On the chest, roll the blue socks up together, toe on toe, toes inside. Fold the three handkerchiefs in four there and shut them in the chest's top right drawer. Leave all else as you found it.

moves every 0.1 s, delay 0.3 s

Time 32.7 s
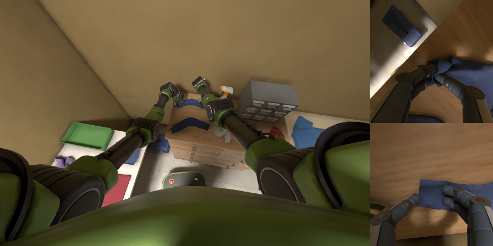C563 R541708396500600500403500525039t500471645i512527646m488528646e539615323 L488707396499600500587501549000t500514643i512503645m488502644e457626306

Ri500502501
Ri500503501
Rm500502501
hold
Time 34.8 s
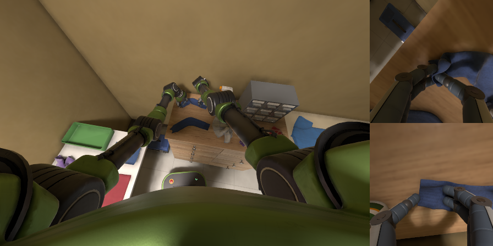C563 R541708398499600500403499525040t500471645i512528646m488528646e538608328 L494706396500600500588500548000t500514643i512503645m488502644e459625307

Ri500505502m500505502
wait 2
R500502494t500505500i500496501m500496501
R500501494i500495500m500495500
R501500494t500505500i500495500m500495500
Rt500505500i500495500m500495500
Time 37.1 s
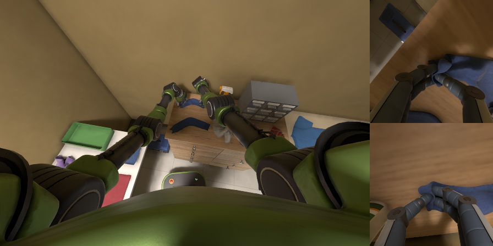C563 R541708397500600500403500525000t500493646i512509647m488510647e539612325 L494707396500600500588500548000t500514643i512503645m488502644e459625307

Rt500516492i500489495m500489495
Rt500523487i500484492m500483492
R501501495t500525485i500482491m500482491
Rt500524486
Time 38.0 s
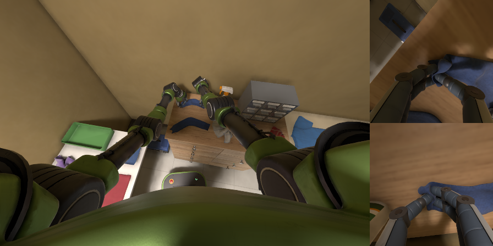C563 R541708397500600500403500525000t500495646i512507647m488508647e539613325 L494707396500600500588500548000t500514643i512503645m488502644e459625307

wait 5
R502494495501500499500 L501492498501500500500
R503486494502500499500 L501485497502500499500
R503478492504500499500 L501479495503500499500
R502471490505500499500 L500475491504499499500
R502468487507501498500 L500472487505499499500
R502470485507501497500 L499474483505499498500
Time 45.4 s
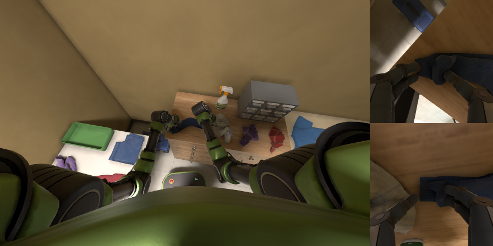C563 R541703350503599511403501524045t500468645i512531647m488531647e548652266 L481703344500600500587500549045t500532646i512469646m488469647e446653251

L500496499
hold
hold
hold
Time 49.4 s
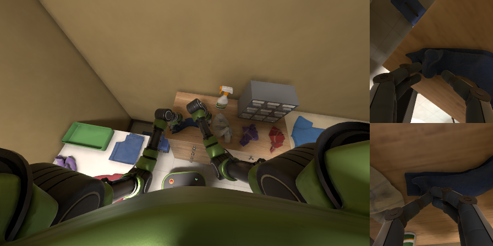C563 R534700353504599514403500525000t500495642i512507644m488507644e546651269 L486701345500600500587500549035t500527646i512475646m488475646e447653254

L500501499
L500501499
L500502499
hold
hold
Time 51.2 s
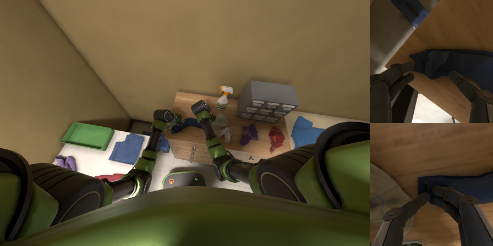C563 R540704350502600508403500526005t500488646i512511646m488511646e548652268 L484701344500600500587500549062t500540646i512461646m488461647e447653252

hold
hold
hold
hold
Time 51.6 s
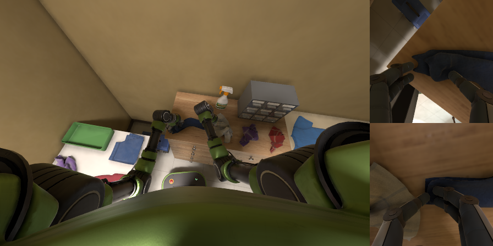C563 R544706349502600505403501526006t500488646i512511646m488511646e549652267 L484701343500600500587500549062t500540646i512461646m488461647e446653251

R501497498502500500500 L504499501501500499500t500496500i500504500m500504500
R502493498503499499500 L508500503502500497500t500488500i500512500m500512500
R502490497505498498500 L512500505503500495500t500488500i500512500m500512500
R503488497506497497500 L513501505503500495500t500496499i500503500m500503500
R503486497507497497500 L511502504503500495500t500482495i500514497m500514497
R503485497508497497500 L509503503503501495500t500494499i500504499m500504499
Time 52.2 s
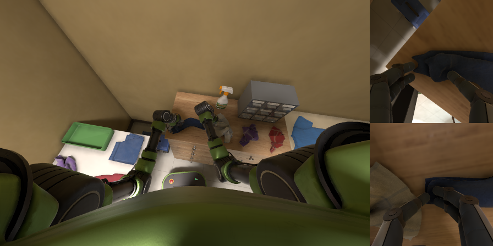C563 R544705348502600506403500526006t500488646i512511646m488511646e549652266 L485701344501600501587499549054t500536646i512465647m488465647e446653251

R502485496508497497500 L506504502503500495500t500481494i500515496m500516496
R501484495508497497500 L505506501503500496500t500506502i500497501m500497501
R501485494508498497500 L503507500502500497500i500496502
R501486494507498497500 L502508499502500497500
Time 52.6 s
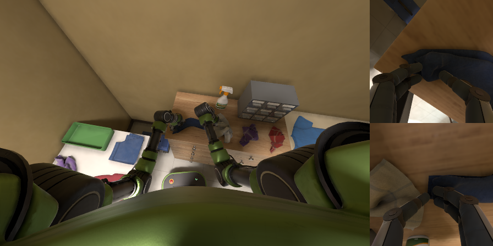C563 R545702348505599512403502523006t500488646i512511646m488511646e550653262 L488702346506600503587493549029t500522644i512476645m488476646e446653252

R501490496505499498500
L500503499
R500497499
hold
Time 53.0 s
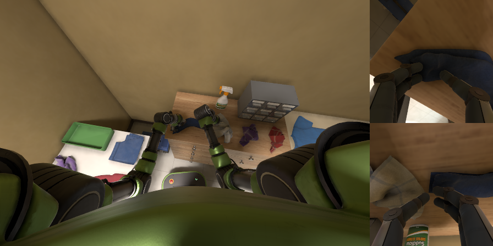C563 R546697347508597522402503521006t500488646i512511646m488511646e551654257 L490704346511599506587488548032t500525645i512476646m488476646e446653251

L500500499
hold
hold
hold
L500500499
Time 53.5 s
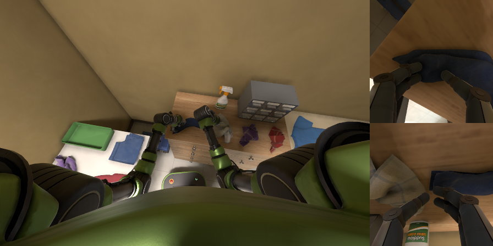C563 R546695347508597524402504520006t500488646i512511646m488511646e551654255 L490705346512599507587486548034t500526645i512475647m488475646e446653250

L500501499
hold
L500501499
L500501499
L500501499
hold
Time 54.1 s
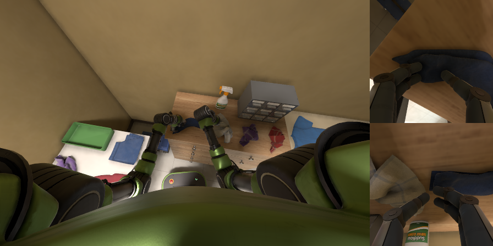C563 R546695347508597524402504520006t500488646i512511646m488511646e551654255 L490706346512599507587486548034t500526645i512475647m488475646e446653250

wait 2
L499500499m500500501
L497501499
L495501499
L493501498
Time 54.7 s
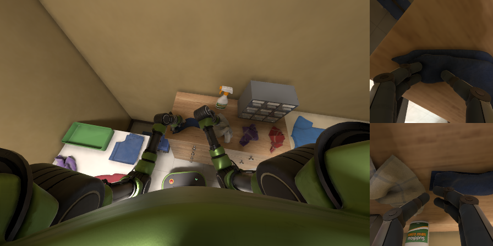C563 R546695347508597524402504520006t500488646i512511646m488511646e551654255 L490706346512599507587486548034t500526645i512475647m488475646e446653250

L492501498
L492501498i500499500m500499500
L492501498
L492501498
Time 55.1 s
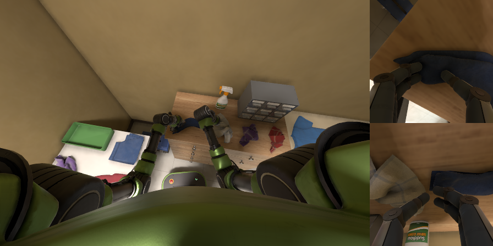C563 R546695347508597524402504520006t500488646i512511646m488511646e551654255 L489706346512599507587486548034t500526645i512475647m488475647e446653250

L492501498
L492501498i500497501
L493501499
hold
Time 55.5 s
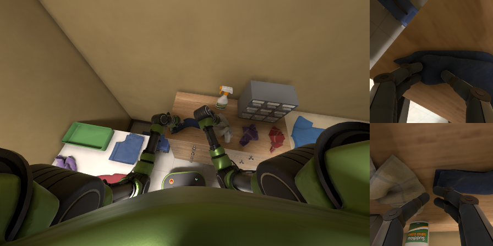C563 R546695347508597524402504520006t500488646i512511646m488511646e551654256 L486707346512599507587486548034t500526645i512476646m488474647e445654249

L498501499i500496501
Lm500500499
hold
Li500495501
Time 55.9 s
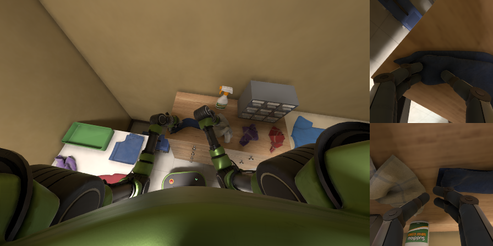C563 R546695347508597524402504520006t500488646i512511646m488511646e551654256 L484707346512599507587486548034t500526645i512476646m488475647e445654249

hold
R499498496501499500500t500492500i500508500m500508500 L500500498t500496501i500503501m500504501
R497497491503496500500t500483500i500516500m500516500 L499497498499500501500
R494495485505494501500t500477500i500523500m500523500 L499494498t500496500
R492494480506492501500t500474500i500526500m500526500 L499491498499500502500t500493498i500504499m500505499
R491494477506492501500t500477500i500523500m500523500 L498491498499500502500t500478491i500516494m500516494
R490495476507491501500 L498492497498500503500t500501500i500501500m500501500
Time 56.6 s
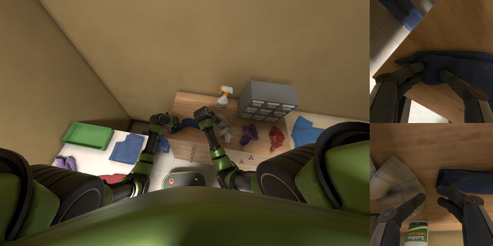C563 R546695345508596526402503518026t500477646i512521646m488521646e552654254 L484707345511599506587487548028t500523646i512479647m488477647e445654248

R489496475507490501500i500508500m500508500 L497494496t500507502
R489497477507491501500 L496496497498500503500t500511504
R493498484505494501500 Li500496501
R496499491
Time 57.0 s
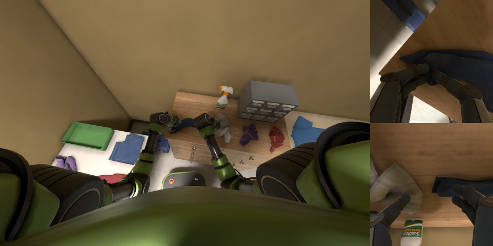C563 R543693339504594533400501509077t500452646i512546647m488546647e555654245 L483704345509599505587490548011t500513643i512486645m488485645e445654249

hold
hold
hold
L500500499
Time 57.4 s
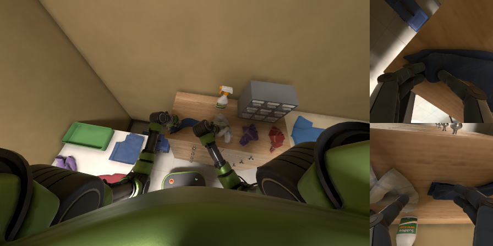C563 R540693335501592538400500503080t500451646i512548647m488547647e559653237 L482704345507600503587493548023t500521645i512480646m488480647e445653250

L500501499
L500502499
L500503499
L500503499
L500503499
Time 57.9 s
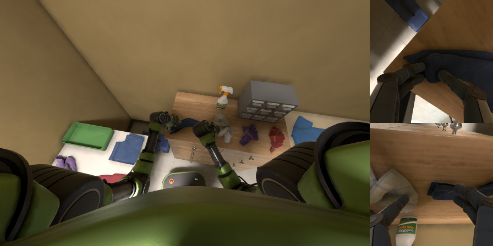C563 R540693334501592538400500503080t500451646i512548647m488548647e560653237 L482704345507600503587493548024t500521645i512480646m488480647e445653250

L500503499
hold
hold
hold
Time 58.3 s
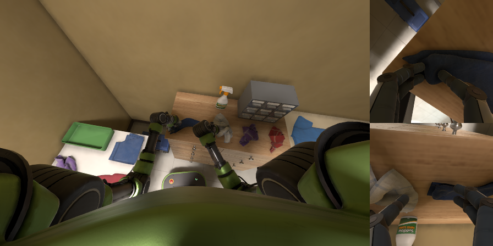C563 R540693334501592538400500503080t500451646i512548647m488548647e560653237 L482705345507600503587493549024t500521645i512480646m488480647e445653250

R500499498 L500499499
R498499493502498500500 L499497498500500501500
R495500487503495500500 L497495497499500502500
R492500482505493500500 L496494496
R490500478506492500500 L495494496499500503500
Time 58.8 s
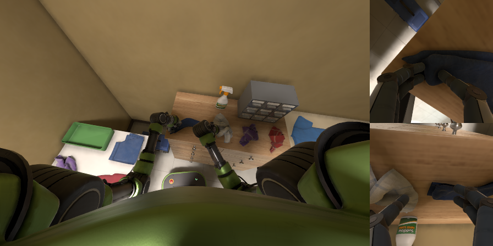C563 R540693334501592538400500503080t500451646i512548647m488548647e560653237 L482705345507600503587493549024t500521645i512480646m488480647e445653250

R489500476507491501500 L493495495499500503500
R489500475507490501500 L492498495498500503500
R488501475508489501500 L492500495498500503500
R488501475508489501500 L493502496499500503500
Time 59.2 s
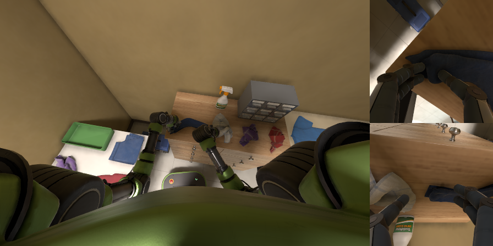C563 R538693330499591542400500497080t500451646i512548647m488548647e564652232 L481704344505600502587495549024t500521645i512480646m488480647e445654249

R488502476508489502500 L496503497
R488502477507490502500 L497505497
R490502478507491502500 L499507498
R491503480506492501500 L499508498
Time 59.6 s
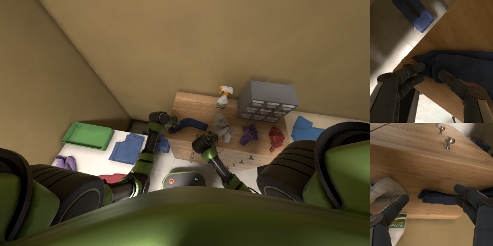C563 R534693323493587549401500486080t500451646i512548647m488548647e573649224 L479704343501600501587499549024t500521645i512480646m488480647e445654249

R494502485504494501500 L500507499
hold
hold
hold
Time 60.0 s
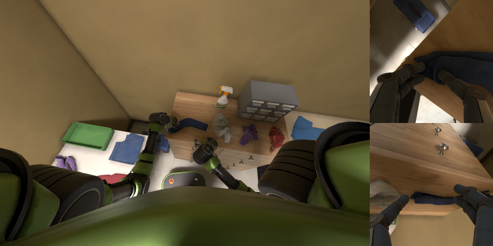C563 R530694316487583554403500476080t500451646i512548647m488548647e582645221 L478706342500600501587500549024t500521645i512480646m488480647e445654249

hold
hold
L499500499
L499501499t500501500
L499503499
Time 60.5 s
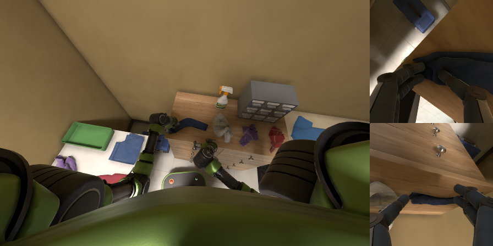C563 R530694314485582555404500473080t500451646i512548647m488548647e585644221 L478707342500600501587499549024t500521645i512480646m488480647e445654249

L500503499
L500503499
L500503499
hold
hold
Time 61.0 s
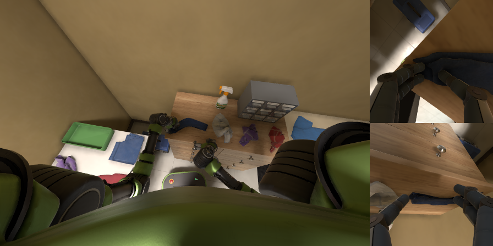C563 R530694314484582555404500473080t500451646i512548647m488548647e585644221 L478707342500600501587499549024t500521645i512480646m488480647e445654249

Lt500498501i500504500m500504500
L499502499499500501500t500497501i500505500m500505500
Lt500496501m500505500
L499503498t500495500i500505500m500505500
Lt500495500i500505500m500505500
Lt500495500i500505500m500505500
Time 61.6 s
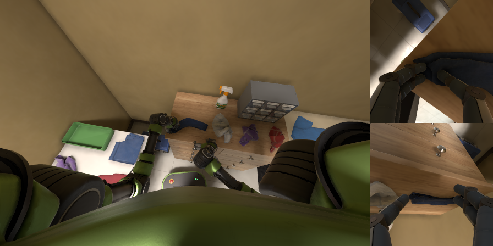C563 R530694314484582555404500473080t500451646i512548647m488548647e585644221 L478707343501600501587499549018t500519645i512483647m488483647e445654249

L499502498t500495500i500505500m500505500
Lt500495500i500505500m500505500
Lt500496500i500505500m500506500
L499503498t500496501i500506500m500506500
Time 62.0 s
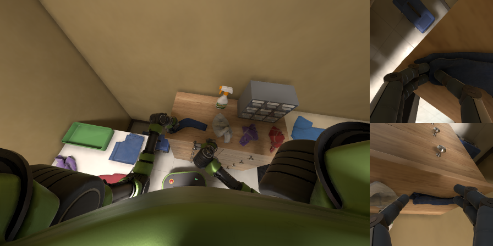C563 R530694314484582555404500473080t500451646i512548647m488548647e585644221 L478707343500600501587499549008t500513645i512488647m488489647e445654249

Lt500496500i500506499m500506499
Lt500501500i500506499m500506499
L498503498t500496498i500504498m500504498
L498502498t500488495i500509496m500509496
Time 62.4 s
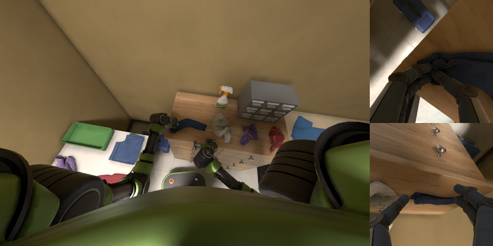C563 R530694314484582555404500473080t500451646i512548647m488548647e585644221 L478707343500600501587500549000t500509646i512494647m488494647e445654249

Lt500481490i500515492m500514492
L499502498t500479489i500517491m500515492
hold
L500502499
hold
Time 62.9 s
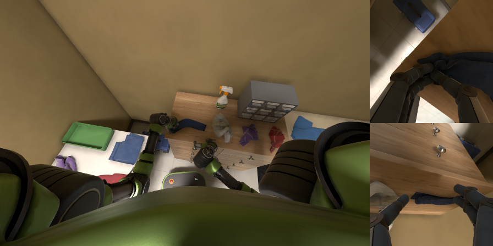C563 R530694314485582555404500473080t500451646i512548647m488548647e585644221 L478708342500600500587500549000t500507644i512495647m488500645e445654249

hold
L499503498
hold
L499502498
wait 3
R496499499500496500500 L500500499498500502500
R492499499499493499500 L500498499497500504500
R488498499499489499500 L500496499496500506500
R486498500498487499500 L500494500496500508500
R485497500498486499500 L501493500495500509500
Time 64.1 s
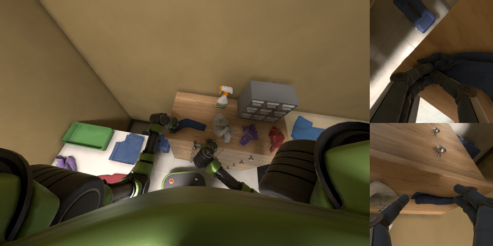C563 R530694314484582555404500473080t500451646i512548647m488548647e585644221 L478708342500600500587500549000t500506644i512495647m488501645e445654249

R484498500498486498500 L502493501494500509500
R484498500499486498500 L503493501494500511500
R483498501500486498500 L503493501493500512500
R484498501500486499500 L505493502493500513500
